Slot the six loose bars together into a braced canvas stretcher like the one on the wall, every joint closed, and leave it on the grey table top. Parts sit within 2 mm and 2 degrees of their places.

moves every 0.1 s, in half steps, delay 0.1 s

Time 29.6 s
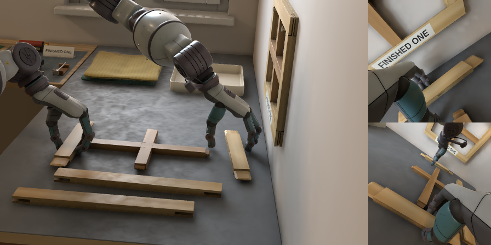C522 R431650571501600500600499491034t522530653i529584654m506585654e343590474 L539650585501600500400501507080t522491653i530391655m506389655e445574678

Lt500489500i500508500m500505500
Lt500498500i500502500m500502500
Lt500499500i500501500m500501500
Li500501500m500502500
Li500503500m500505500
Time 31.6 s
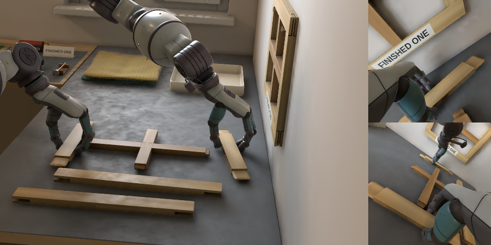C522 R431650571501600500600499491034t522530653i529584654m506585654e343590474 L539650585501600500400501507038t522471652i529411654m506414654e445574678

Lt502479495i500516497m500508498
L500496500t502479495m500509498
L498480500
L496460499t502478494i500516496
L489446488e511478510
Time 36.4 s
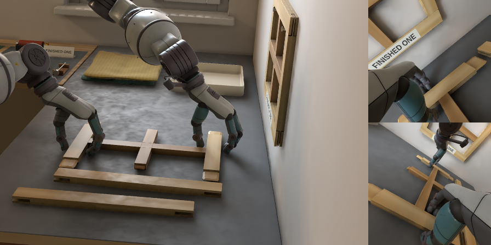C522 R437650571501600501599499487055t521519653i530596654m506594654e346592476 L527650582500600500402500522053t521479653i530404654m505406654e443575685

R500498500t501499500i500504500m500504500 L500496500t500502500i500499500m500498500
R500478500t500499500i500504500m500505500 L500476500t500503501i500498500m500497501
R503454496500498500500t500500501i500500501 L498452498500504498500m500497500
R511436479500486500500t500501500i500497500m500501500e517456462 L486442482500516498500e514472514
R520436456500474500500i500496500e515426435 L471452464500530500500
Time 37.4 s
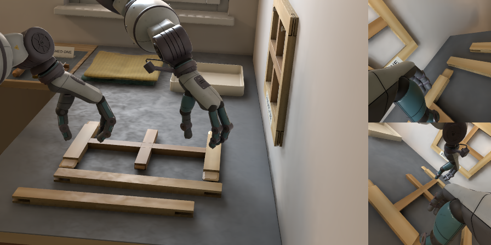C522 R445633553500600499597500526060t522518653i530599654m506598654e348565456 L516639567501600500419501559060t521482654i530402655m505402654e447568685

R540474415502450500500e501410462 L452506437498550502500
R540474417502452500500 L454506439498548502500
R538474418502456500500 L456504441498546502500
R535478422502456500500 L456508441500546502500
R535478422502456500500 L458506440500546500500
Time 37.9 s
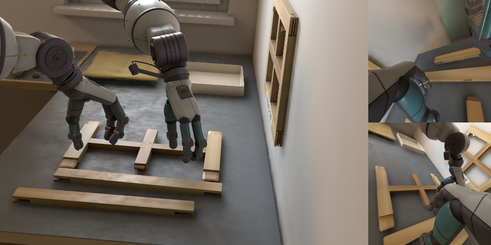C522 R455626530501600500575500566060t522518653i530599654m506598654e348543446 L503641550501600500454500589060t521482654i530402655m505402654e451564677

R537476422502454500500 L456506439500546500500
R537476420500452500500 L452508439500548502500
R540474419500450500500 L452504437500550502500
R532478432500460502500 L461502446500542502500
R523486451500472502500 L473504462500530502500
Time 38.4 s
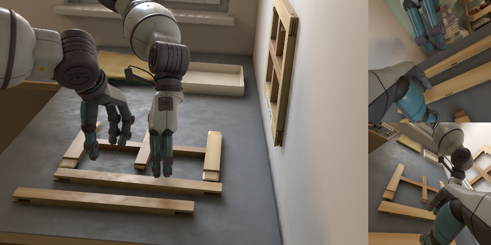C522 R465620509502600501541499591060t522518653i530599654m506598654e354540447 L491642534501600500496500600060t521482654i529402655m505402654e452563661

R511494475498484502500 L484502482500516500500e499498476
L495500495
R500498500
R500500500500500500500
hold
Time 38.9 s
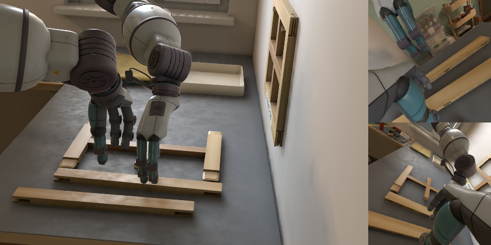C522 R468618503501600501528499596060t522518653i530599654m506598654e358541448 L487642529501600500511500599060t521482654i529402655m505402654e452563655

hold
L500516500
L502532500
L502540500500500502500
L502532498t500497500i500502500m500501501
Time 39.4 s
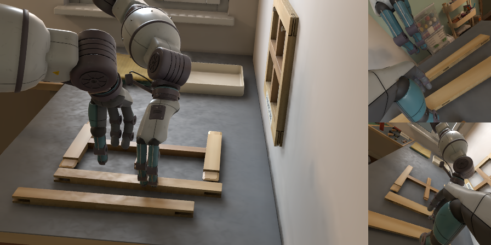C522 R468618503501600501528499596060t522518653i530599654m506598654e358541448 L487646529500600500511500599060t521482654i529402655m505402654e451565654

L500520498t500494500i500506500m500505501
Lt500491500i500509500m500508500
Lt500489500i500510500m500510500
Lt500488500i500511500m500511500
Li500506500m500506500
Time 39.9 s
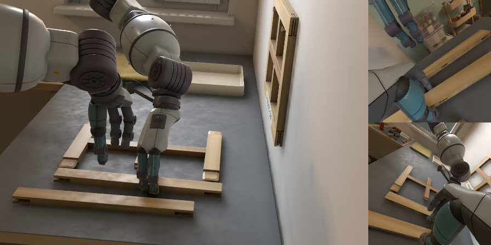C522 R468618503501600501528499596060t522518653i530599654m506598654e358541448 L488650529500600500511500599043t521474654i529411655m505410655e449567652

Lt500501499i500500499m500502499
Lt501490497i500508498m501503498
Lt502480495i500514497m501506498
Lt503472492i500518495m501509497
L500496502i500518495
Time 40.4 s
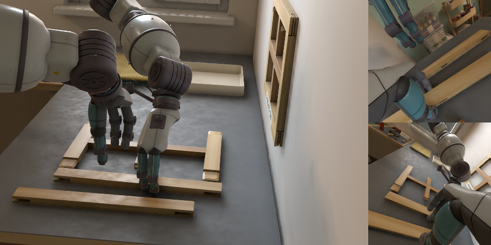C522 R468618503501600501528499596060t522518653i530599654m506598654e358541448 L488650529500600500511500599035t521470653i530415655m506414654e449567652

L500474502500498500500t502474493m500509497
L501448504500496500500e517472521
L501436518500482500500e524462548
L497444538500464500500
R498502502 L494468556500450500500
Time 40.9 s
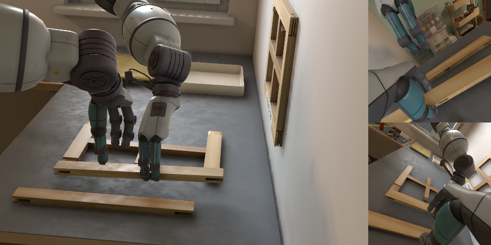C522 R468618502501600501528499596060t522518653i530599654m506598654e358541448 L488641530500600500504500600034t521470653i530415655m506415654e453562658

L495488562498444500500
L493500564498442502500
L492502561500442502500
L496500560500440500500
L493500562500440500500
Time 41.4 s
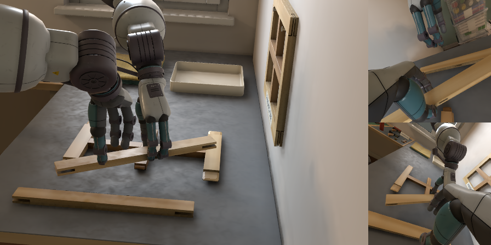C522 R468618503501600501528499596060t522518653i530599654m506598654e358541448 L486638546500600500456500590034t521470653i530415655m506415654e450565679

L493502564500440500500
L493502562502440500500
L493502562502442502500e468534524
L493502562502442500500e471528520
L495502564502440500500e472530514
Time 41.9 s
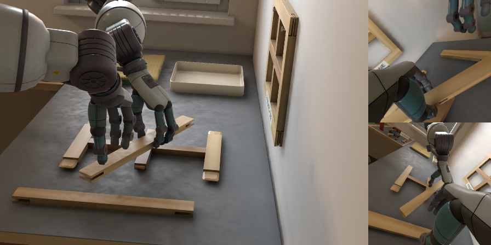C522 R468618503501600501528499596060t522518653i530599654m506598654e358541448 L484637563500600499415500553034t521470653i530415655m506415654e440576691

L492504561502440500500e473532506
L493504562502440500500e473530502
L493502562502440502500e476528499
L491504563504442503500e476528497
L491506563504442503500e477528493
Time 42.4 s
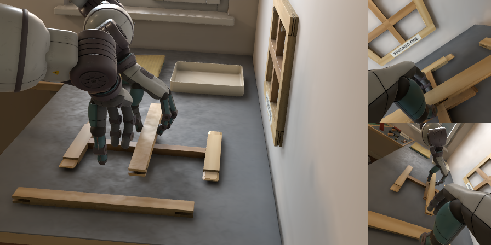C522 R468618503501600501528499596060t522518653i530599654m506598654e358541448 L483637580500600498400500501034t521470653i530415655m506415654e433584694

L493502562504440501500e477526491
L493502562504440503500e477526489
L492504561504442503500e477528489
L492504559504444503500t504474493i499518495e477526489
L494504546502454502500e485516490
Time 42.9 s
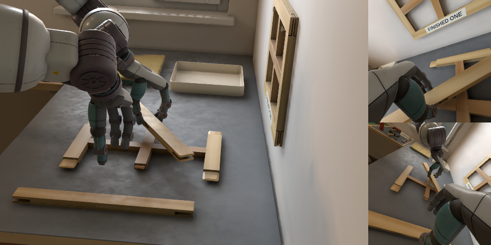C522 R468618503501600501528499596060t522518653i530599654m506598654e358541448 L482638597500600499414500449034t521470653i530415655m506415654e426591693

L496504532502466502500e514484500
L497502524502474502500e561436514
L498498526502476500500e580410519
L497500536504468503500e576404517
L495502550501456504500e573398514
